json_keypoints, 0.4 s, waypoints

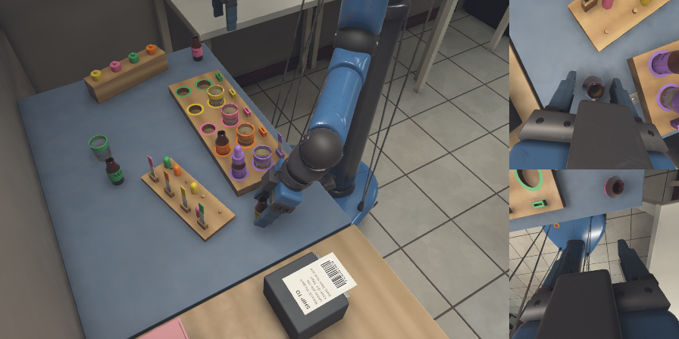R 262 -181 144, 0 0 -100, 16 -99 0, 75. L 368 410 41, 44 -17 -88, -36 -93 0, 58. Base. Camera 555 880 792, -22 -60 -77, -94 34 0
{"right": {"points": [261.4, -180.9, 263.6, 254.0, -133.9, 143.7, 269.2, -227.7, 143.6]}, "left": {"points": [314.6, 430.4, 146.2, 354.1, 374.0, 40.5, 381.8, 446.7, 40.7]}, "base": [0.0, 0.0, 0.000]}

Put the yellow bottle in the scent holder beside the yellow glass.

{"right": {"points": [261.7, -180.9, 263.2, 254.2, -133.9, 143.3, 269.5, -227.7, 143.2]}, "left": {"points": [314.2, 431.5, 146.5, 360.0, 389.1, 41.4, 376.2, 431.9, 41.2]}, "base": [0.2, -0.3, 0.000]}
